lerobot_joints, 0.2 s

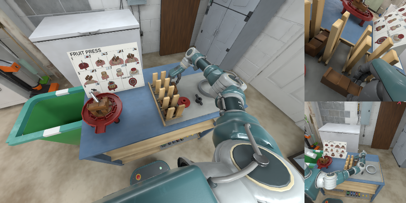R joints 64 46 -61 43 108 -89 -87, 582 -346 43, -13 2 -99, 17 99 0, 20, tips 15 29 124, 24 64 125, 6 64 125, -10 40 62, -21 40 56. Torso joints 710. Base. Head -18 55. Camera 122 -28 590, 54 -18 -82, -32 -95 0
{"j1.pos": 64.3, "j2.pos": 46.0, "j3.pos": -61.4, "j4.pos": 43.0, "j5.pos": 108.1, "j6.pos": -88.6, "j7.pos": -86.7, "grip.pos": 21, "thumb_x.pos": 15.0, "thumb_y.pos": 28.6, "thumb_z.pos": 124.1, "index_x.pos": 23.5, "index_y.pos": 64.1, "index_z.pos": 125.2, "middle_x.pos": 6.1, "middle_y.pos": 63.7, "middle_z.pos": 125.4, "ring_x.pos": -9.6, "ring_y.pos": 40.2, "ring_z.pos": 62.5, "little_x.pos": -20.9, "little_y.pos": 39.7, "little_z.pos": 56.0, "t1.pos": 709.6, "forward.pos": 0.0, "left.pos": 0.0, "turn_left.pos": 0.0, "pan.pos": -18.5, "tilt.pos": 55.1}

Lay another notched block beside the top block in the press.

{"j1.pos": 64.3, "j2.pos": 46.0, "j3.pos": -61.4, "j4.pos": 43.0, "j5.pos": 108.1, "j6.pos": -88.6, "j7.pos": -86.7, "grip.pos": 5, "thumb_x.pos": 17.8, "thumb_y.pos": 56.2, "thumb_z.pos": 114.1, "index_x.pos": 21.7, "index_y.pos": 50.4, "index_z.pos": 121.2, "middle_x.pos": 5.5, "middle_y.pos": 49.1, "middle_z.pos": 119.3, "ring_x.pos": -9.6, "ring_y.pos": 40.2, "ring_z.pos": 60.1, "little_x.pos": -20.8, "little_y.pos": 39.6, "little_z.pos": 53.6, "t1.pos": 709.6, "forward.pos": 0.1, "left.pos": 0.2, "turn_left.pos": 0.0, "pan.pos": -18.4, "tilt.pos": 55.1}
